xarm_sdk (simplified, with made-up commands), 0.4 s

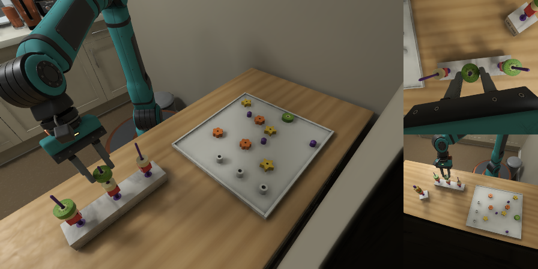R 580 -324 151, 34 7 -94, 19 -98 0, 39. Camera 975 -306 540, -58 42 -70, 63 77 -6
arm.set_servo_cartesian([580.0, -323.6, 151.2, -180.0, -20.0, 11.2])
arm.set_gripper_position(301)

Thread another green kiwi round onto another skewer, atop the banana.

arm.set_servo_cartesian([580.2, -323.6, 122.7, -180.0, -20.0, 11.2])
arm.set_gripper_position(284)
